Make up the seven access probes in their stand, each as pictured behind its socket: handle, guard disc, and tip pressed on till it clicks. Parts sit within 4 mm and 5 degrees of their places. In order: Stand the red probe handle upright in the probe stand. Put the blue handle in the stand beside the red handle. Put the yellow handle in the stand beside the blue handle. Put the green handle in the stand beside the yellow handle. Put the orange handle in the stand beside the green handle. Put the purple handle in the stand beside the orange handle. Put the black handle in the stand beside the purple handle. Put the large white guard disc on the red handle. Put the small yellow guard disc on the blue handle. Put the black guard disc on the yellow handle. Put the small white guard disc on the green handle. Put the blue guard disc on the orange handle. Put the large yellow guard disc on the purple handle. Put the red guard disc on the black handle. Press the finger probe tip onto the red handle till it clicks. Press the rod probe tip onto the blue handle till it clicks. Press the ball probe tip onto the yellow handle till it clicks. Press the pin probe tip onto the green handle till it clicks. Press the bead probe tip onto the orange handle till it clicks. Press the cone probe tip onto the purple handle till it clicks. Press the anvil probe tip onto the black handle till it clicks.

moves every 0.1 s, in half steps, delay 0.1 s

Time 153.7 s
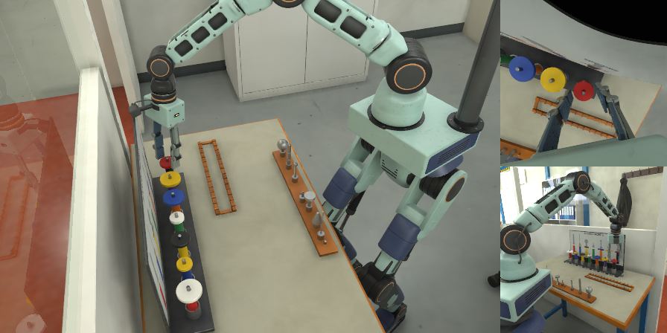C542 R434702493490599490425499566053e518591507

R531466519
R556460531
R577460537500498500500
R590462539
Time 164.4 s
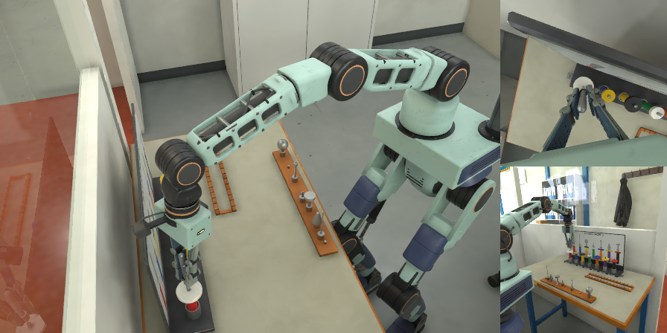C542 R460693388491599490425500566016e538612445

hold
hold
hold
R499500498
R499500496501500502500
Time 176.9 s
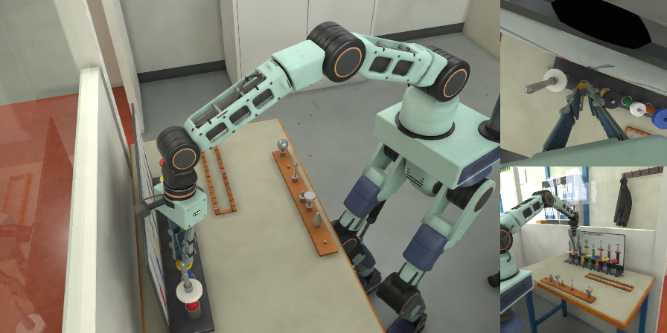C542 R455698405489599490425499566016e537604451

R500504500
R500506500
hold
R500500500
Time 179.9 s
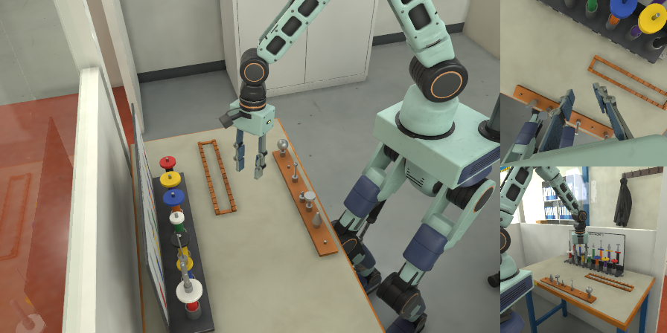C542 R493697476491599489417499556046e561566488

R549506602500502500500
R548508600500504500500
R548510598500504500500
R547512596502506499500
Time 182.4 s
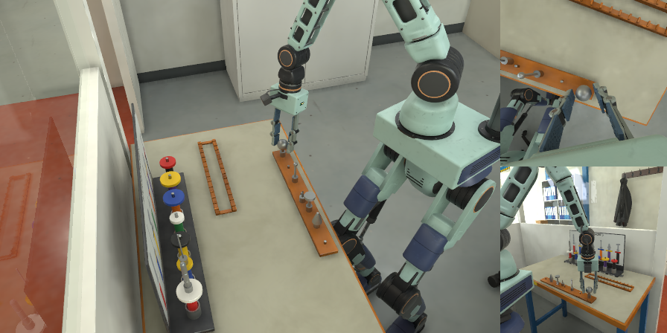C542 R517717523489599490425499566046e561569515

R500500500500500500460
R500500500500500500460
R500500500500500500460
R500500500500500500460
hold
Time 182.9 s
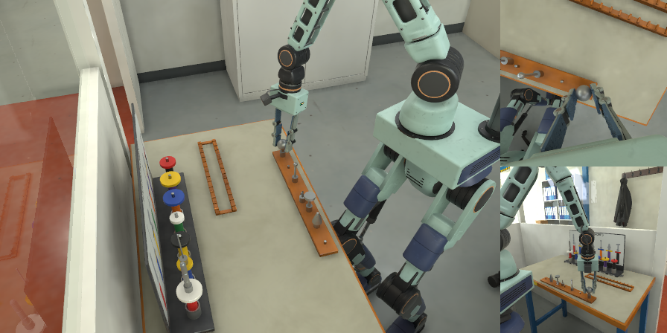C542 R516717523489599490425498566033e561569515

hold
hold
hold
R500488500
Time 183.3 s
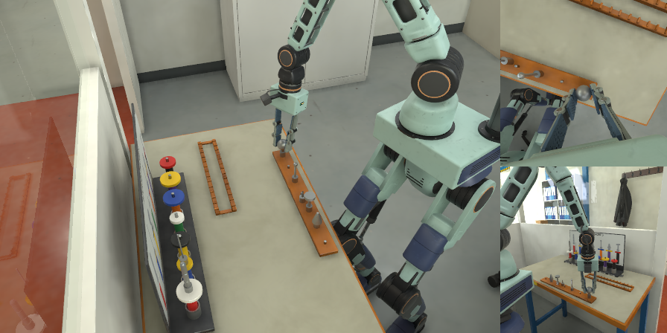C542 R516717523489599490425498566032e561569514

R499472496500498500500
R491458484500496500500
R480452469500492500500
R465452448502492499500
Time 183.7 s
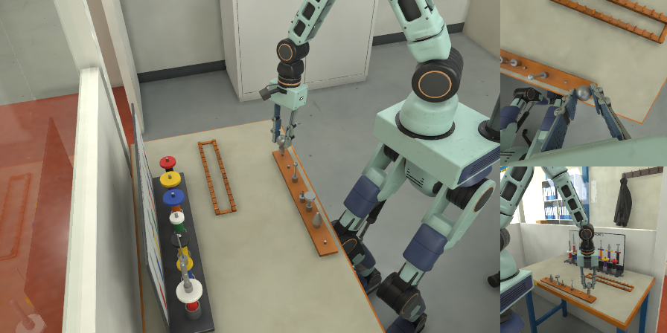C542 R515710520489599490424498565032e564567511

R452454429502492499500
R449462418499494498500
R445466413500494500500
R443472413
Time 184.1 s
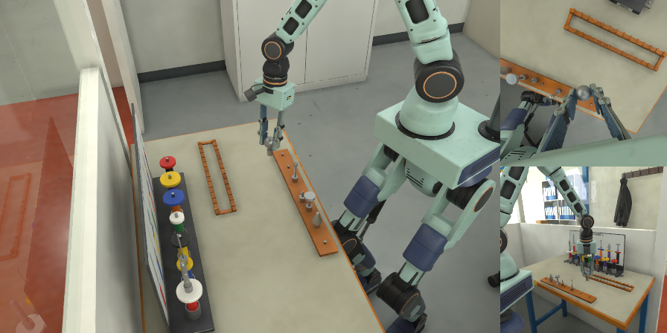C542 R505701505491599490420499560032e566564501

R443472411500498500500
R445476413498498501500
R443476413
R445478413
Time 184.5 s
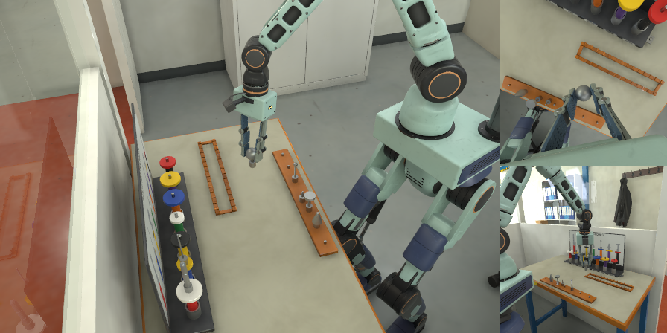C542 R492695485491599490419499559032e563565492

R442478409500502500500
R443482411
R443482411499504503500
R443484413499506503500
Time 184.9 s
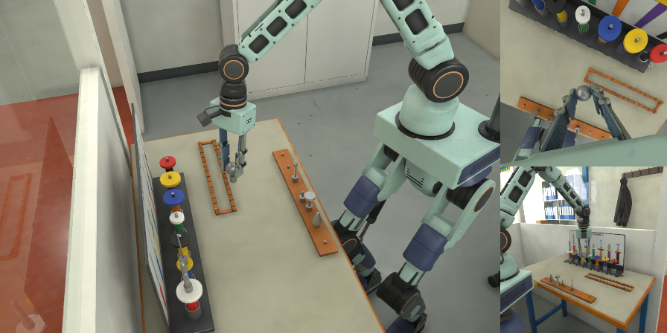C542 R480691466492599491420499560032e557569484

R443482411499506503500
R442486409499506503500
R442486409499508503500
R443488411498508501500
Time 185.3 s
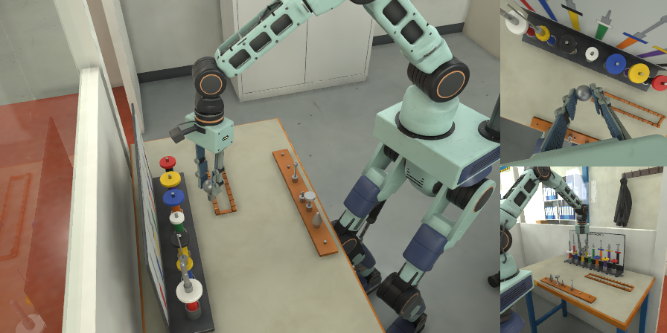C542 R468687449490599491422498563032e550576475

R445490413497508503500
R451494423
R458496434499502503500
R467502450
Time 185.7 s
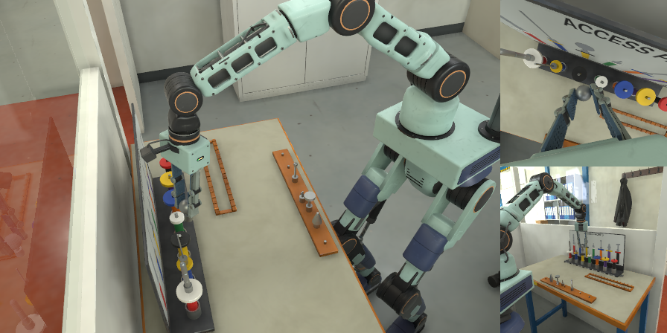C542 R455685429489599491426498567032e542588465

R476508464498498501500
R486510483
R496514495
hold
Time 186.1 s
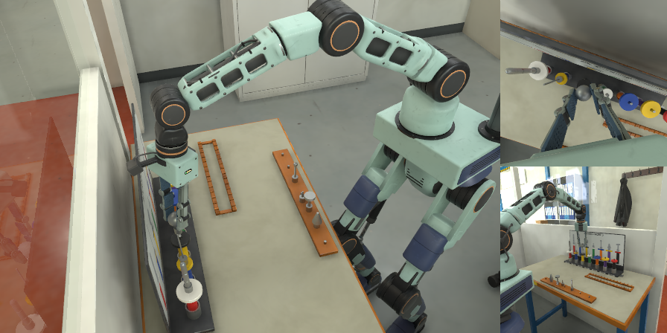C542 R451687422489599490426499567032e538596461

hold
R500500500
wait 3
R501506502
R501512502
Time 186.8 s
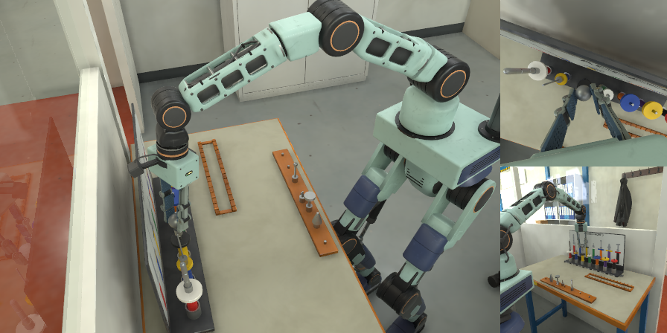C542 R451688422489599490426499567032e538596461

R501516502
R500516500
R500520500
R500526500
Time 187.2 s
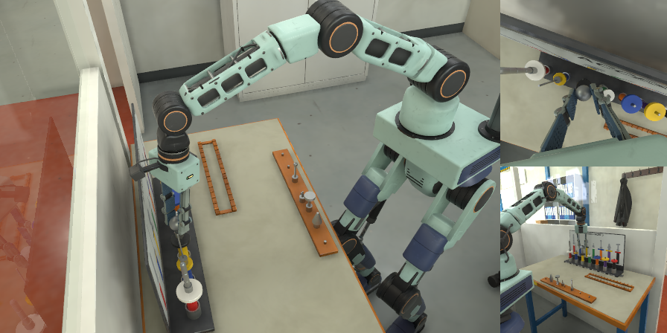C542 R451691423489599490426499567032e537597461

R500530500
R500530500
R501532502
hold
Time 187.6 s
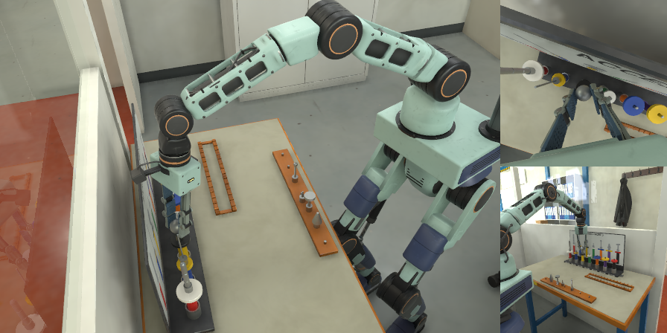C542 R451693422488599489425498567032e536598461

R501522502
R501512502
R503502501
R503494501
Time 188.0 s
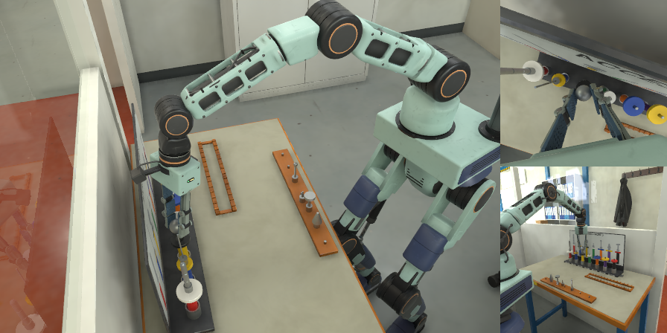C542 R451693422488599489425499567032e537598461

hold
R500494500
hold
hold
hold
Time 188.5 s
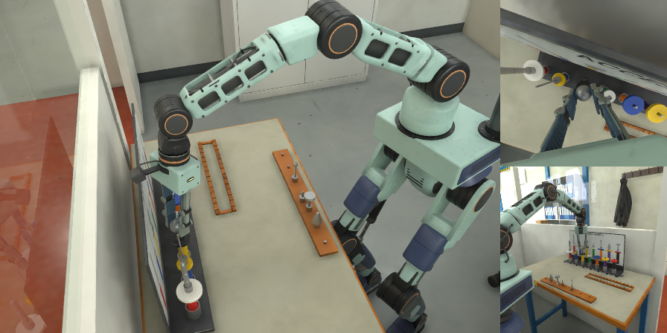C542 R451692423489599490426499567032e537597461

R500502500
R500506500
hold
hold
R500502500500500500510
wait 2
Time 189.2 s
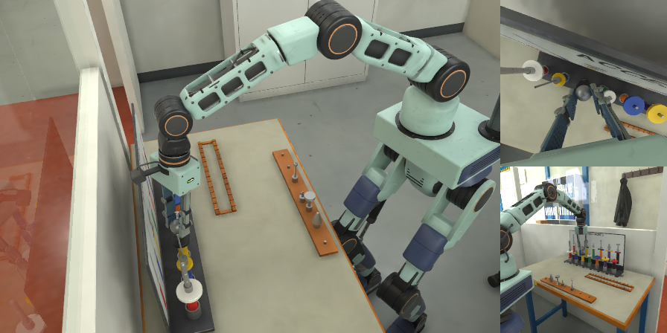C542 R451693422489599490426499567032e537598461

hold
hold
hold
R501498502
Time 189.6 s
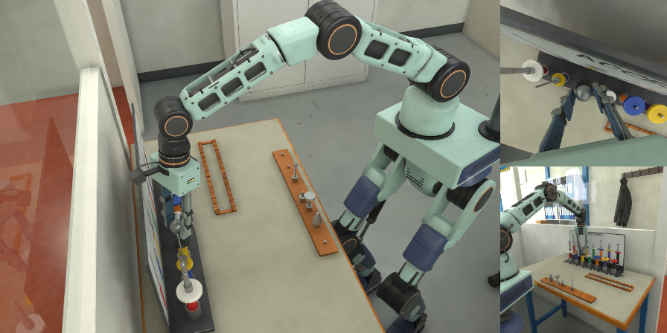C542 R451693422489599490426499567042e537598461

R507492510
R516488518e518472503
R527484527500498500500
R541486535500494500500
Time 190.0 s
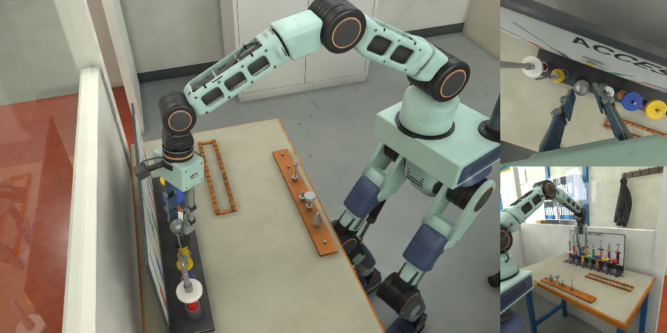C542 R454691425489599490425499567042e538595461

R561494548502482499500
R579502557502472499500
R588508560501466497500
R590510560501464497500
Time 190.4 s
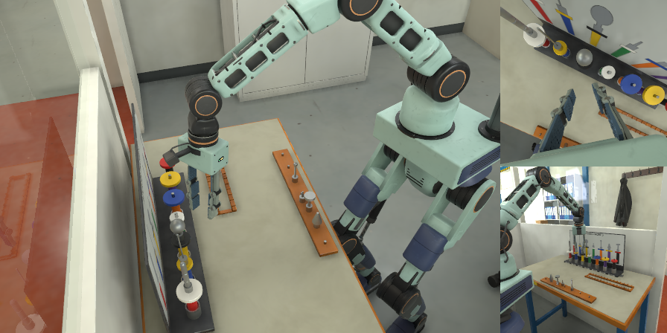C542 R468691436490599489416498554042e547582468

R590514560501464497500
R593516561501464497500
R592518559501464497500
R591520557501464497500
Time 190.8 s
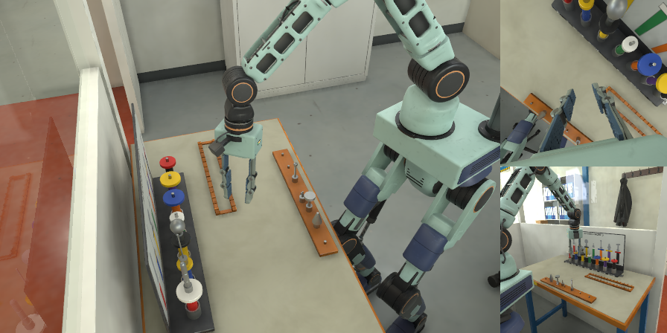C542 R488694449494599487404498529042e556571478

R590522558501466497500
R588524558499468498500
R590526558499474498500
R589530556499484498500
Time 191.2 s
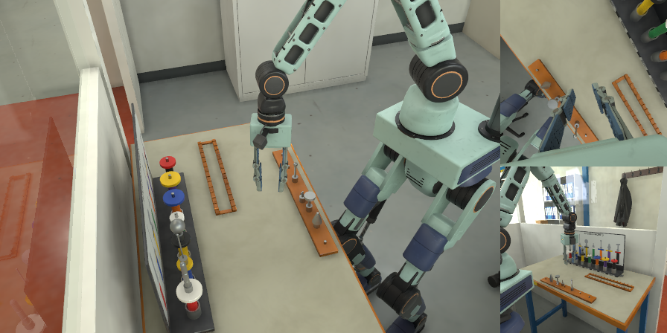C542 R508699461497599486400498505042e564564487

R581532550
R571536545501502497500
R552538532501506497500
R534538521
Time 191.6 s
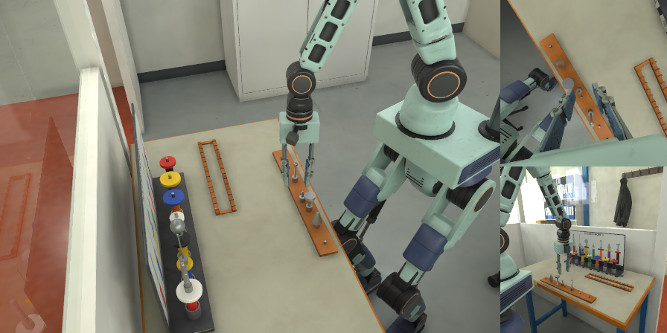C542 R524706471498599486400498502042e569562492

R516530512
R505520503
R500510500
hold
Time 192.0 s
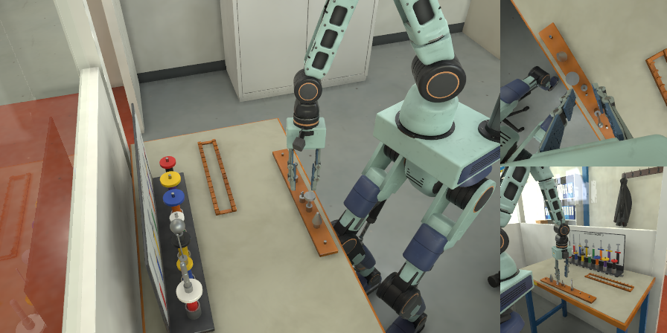C542 R528712473498599486400499503042e565564494

hold
hold
R498512501500500500487
R498528501
R500540500
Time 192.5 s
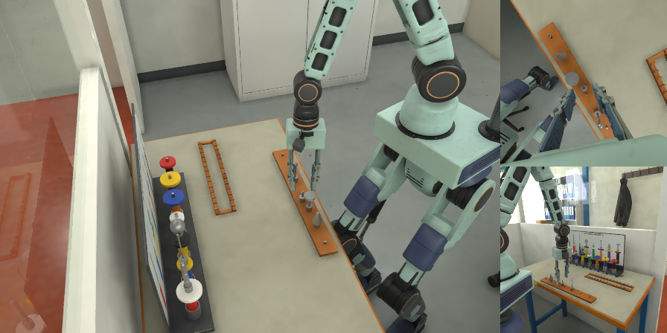C542 R528713473498599486400499503042e564564494

R500544500
R500534500
R500522500
hold
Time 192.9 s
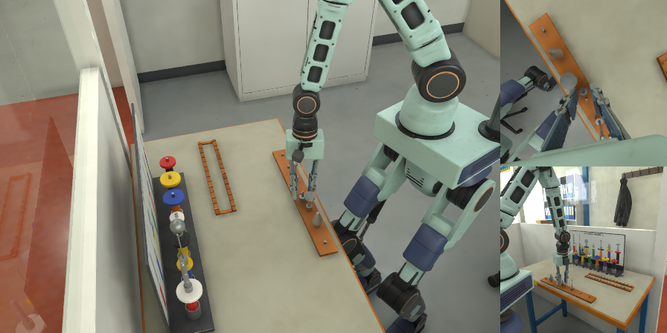C542 R527722473499599486400499503029e555570494

R500502500
hold
hold
R500500500500500500471
hold
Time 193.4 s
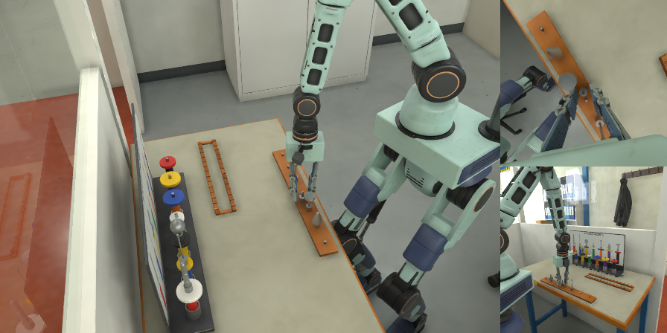C542 R527723473498599486400499503029e554571494

hold
hold
hold
hold
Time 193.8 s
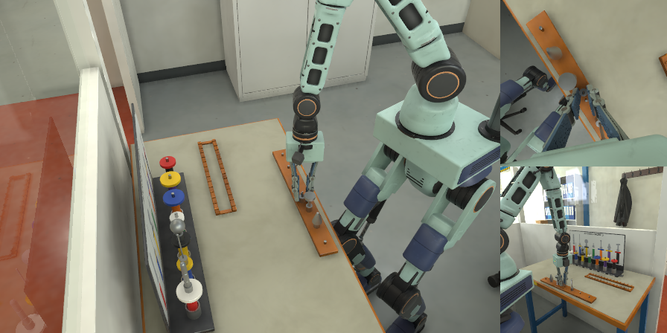C542 R527723473498599486400499503017e554571494

hold
hold
R500486500
R497472499
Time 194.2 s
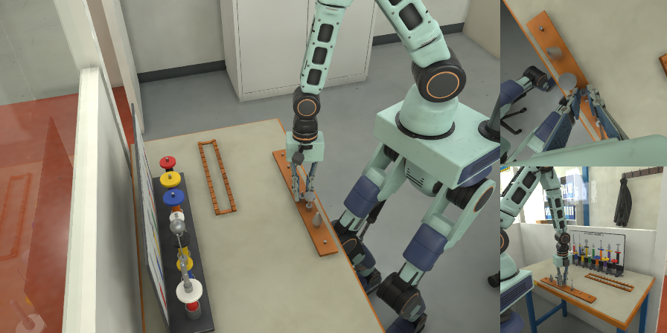C542 R527723473499599486400499503016e554571494

R483454493
R462444485
R437442474
R418448465500504500500
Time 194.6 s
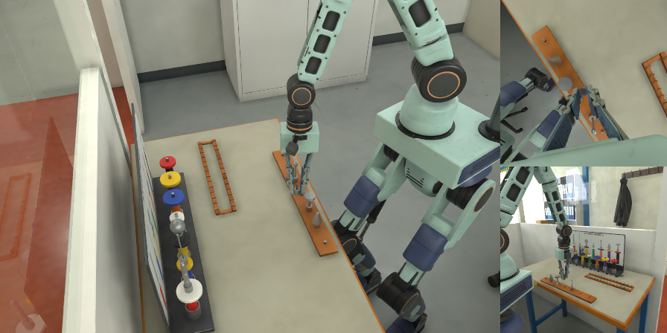C542 R522712471498599486400499503016e561566493

R408456462500516500500
R406462461500526500500e484512463
R403466459501530502500e479518460
R403470457501530502500
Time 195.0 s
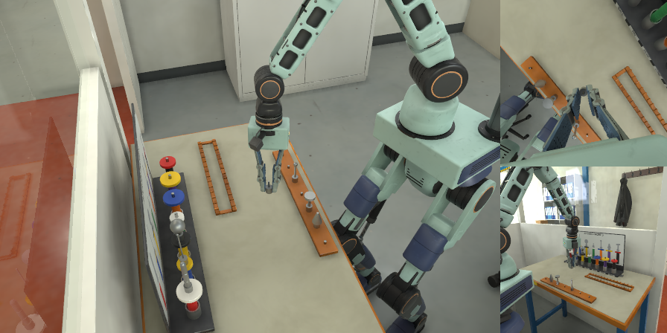C542 R502703463498599487401500516016e560567487

R401470458501530502500
R401474458501530502500
R401476458501532502500
R401478458499532503500
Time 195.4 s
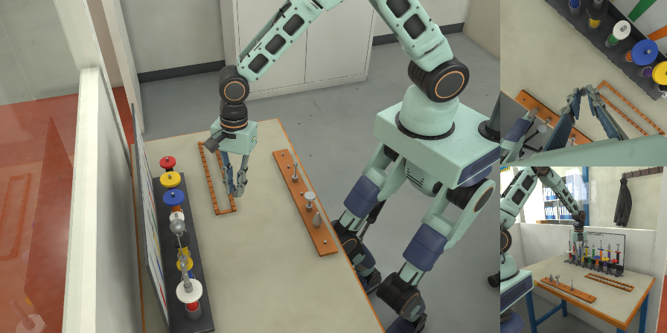C542 R480696454495599489408499538016e553573479

R401480458499530503500
R403482459499530503500
R410488461499528504500
R423492468499524504500
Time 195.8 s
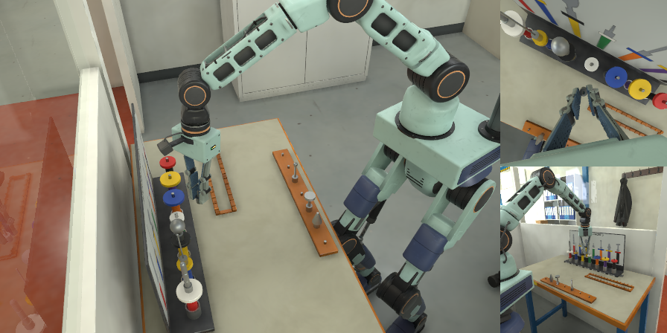C542 R459692445492599490419499558016e543584472

R437498474499516503500
R457506482
R476512491499502503500
R492514496
